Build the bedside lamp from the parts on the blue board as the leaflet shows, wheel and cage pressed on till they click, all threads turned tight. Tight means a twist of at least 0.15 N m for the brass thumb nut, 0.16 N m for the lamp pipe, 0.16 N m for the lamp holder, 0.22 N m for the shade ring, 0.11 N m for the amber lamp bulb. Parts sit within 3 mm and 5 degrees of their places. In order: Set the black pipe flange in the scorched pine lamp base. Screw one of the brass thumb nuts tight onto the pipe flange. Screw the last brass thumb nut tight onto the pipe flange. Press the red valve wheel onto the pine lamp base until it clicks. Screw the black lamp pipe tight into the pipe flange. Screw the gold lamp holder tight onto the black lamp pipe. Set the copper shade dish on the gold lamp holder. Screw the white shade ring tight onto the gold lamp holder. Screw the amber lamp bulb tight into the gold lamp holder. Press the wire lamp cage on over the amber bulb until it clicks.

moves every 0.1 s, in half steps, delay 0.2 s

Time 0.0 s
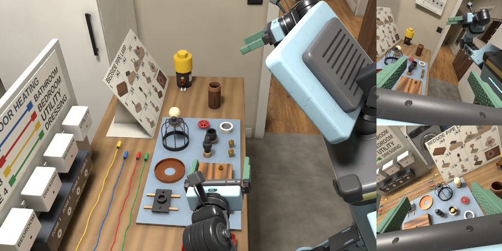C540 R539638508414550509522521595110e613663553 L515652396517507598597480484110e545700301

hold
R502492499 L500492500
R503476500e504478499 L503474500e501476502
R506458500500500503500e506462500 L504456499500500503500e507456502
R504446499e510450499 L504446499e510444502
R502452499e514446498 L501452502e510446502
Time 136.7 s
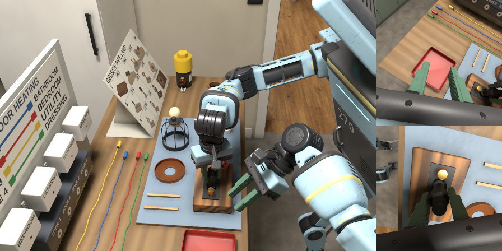C540 R511709434500600500405500470032e539669504 L522676384432571481473499596035e586649324

R503502500500500497524
hold
hold
hold
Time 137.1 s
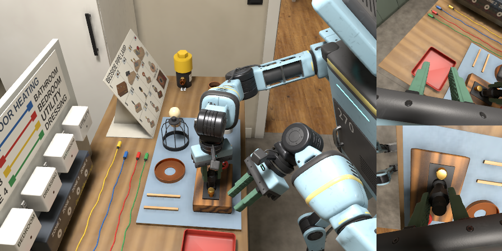C540 R511709434500600500404500471039e539670504 L522676384432571481473499596035e586649324

R500496500
R500478500
R498456501500498500500e491464502
R498438504500490500500e487438509
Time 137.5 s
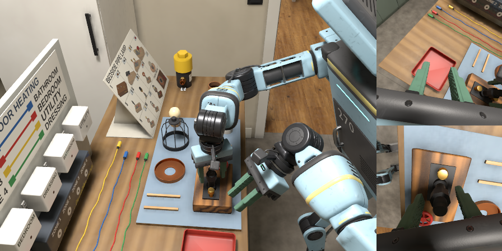C540 R512708434501600500404501471056e539669503 L522676384432571481473499596035e586649324

R500434516500476500500e487428522
R501448547500456500500e490434553
R501470578500438500500e498460581
R502494601499424498500e506492600
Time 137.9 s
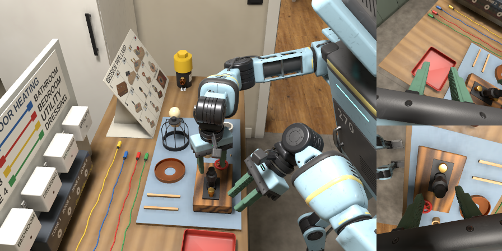C540 R512695436501600500409501459056e537655509 L522676384432571481473499596035e586649324

R504510612499418498500e514508609
R504522615499416498500e521516608
R504528612500414500500e529516604
R506534611502414499500e535514599
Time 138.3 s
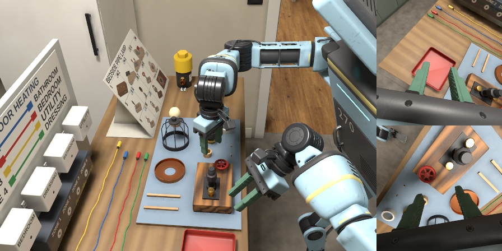C540 R512694456500600500440500420056e538654526 L522676385432571481473499596035e586649324

R506540611502414499500e541514594
R505542607499416498500e547514589
R504546600500418500500e549514579
R502548582500428500500e544512560
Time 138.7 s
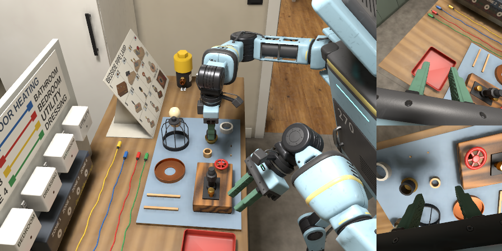C540 R514703483500600500509500400056e549658554 L522676384432571481473499596035e586649324

R502546561502444499500
R502538533502466499500
R500532513500484500500
R500518503
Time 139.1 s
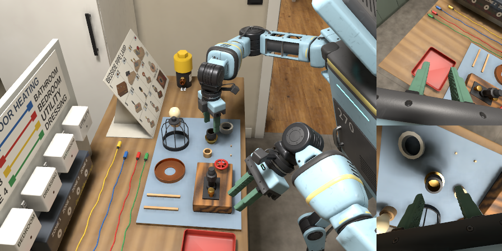C540 R514711498501600500551499414056e555660563 L522675385432571481473499596035e586649324

hold
hold
hold
R499518498
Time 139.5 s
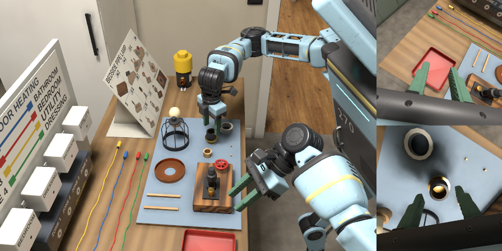C540 R515716500501600500557499418056e557662564 L522676384432571481473499596035e586649324

R496538498501500502500
R497542500
R500532500
R500518500
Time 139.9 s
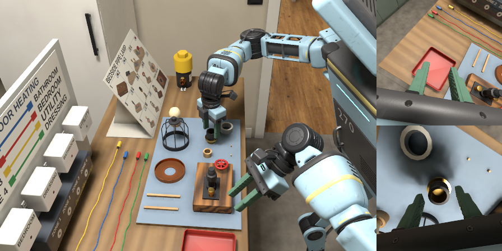C540 R514722500500600500557500418056e557664563 L522676384432571481473499596035e586649324

R500506500
hold
hold
R500500500500500500469
hold
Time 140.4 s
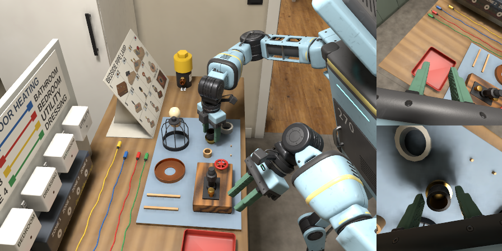C540 R514724500500600500557500418056e557665563 L522676384432571481473499596035e586649324

hold
R501500502
hold
hold
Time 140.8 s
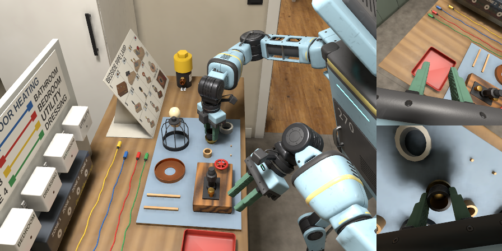C540 R514724500500600500557500418036e557665563 L522676384432571481473499596035e586649324

hold
hold
R499488496500490500500
R498468489500470500500
R499450474500444500500
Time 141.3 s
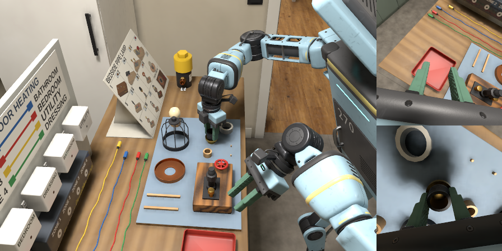C540 R514723500500600500560500420036e557665563 L522676384432571481473499596035e586649324

R499438456499416498500e475472474
R499434443499398498500e467468462
R496436437500394500500e465470456
R497442434500394500500
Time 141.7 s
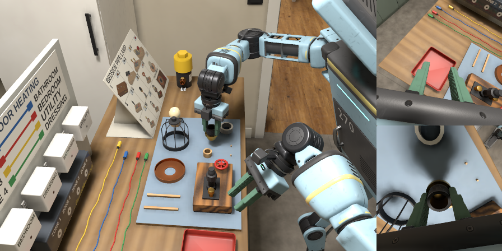C540 R514711491501600499594499466036e552659558 L522676384432571481473499596035e586649324

R497444432500394500500
R498446430500394500500
R499450428499394498500
R496454425497394500500e473472431
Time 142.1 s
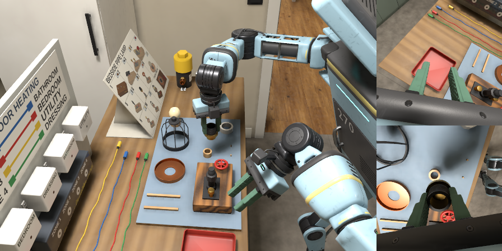C540 R513699476501600500589499545036e544655546 L522676384432571481473499596035e586649324

R497458423498394501500e477472430
R498462420498394501500e479476426
R498470418500394500500e482480421
R497476416500394500500e486482420
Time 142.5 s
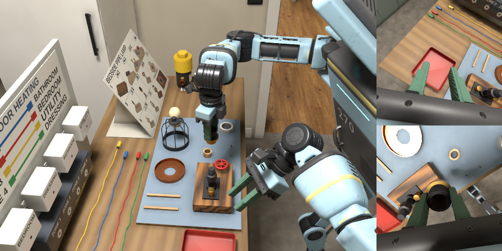C540 R512689459501600500529500596036e539649530 L522676384432571481473499596035e586649324

R495478415498394501500e492484417
R498492420497400500500e496490422
R499500428497410500500
R497514447500432500500
